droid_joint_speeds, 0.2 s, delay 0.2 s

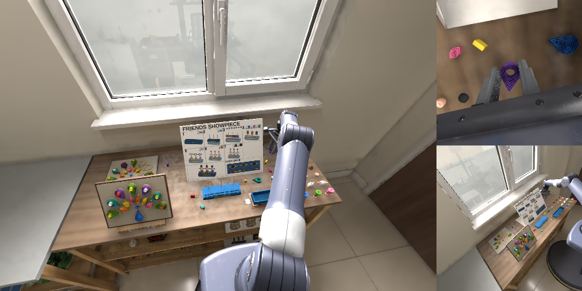R joints 29 79 28 8 79 -128, 639 -287 64, -1 17 -99, 99 11 1, 30. Torso joints 497. Base. Camera 22 138 785, 69 -12 -71, -17 -98 0

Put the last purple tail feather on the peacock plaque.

[0.13, -0.67, 0.82, -0.01, -0.13, -0.15, 0.78, 0.000, 0.000, 0.000, 0.00]
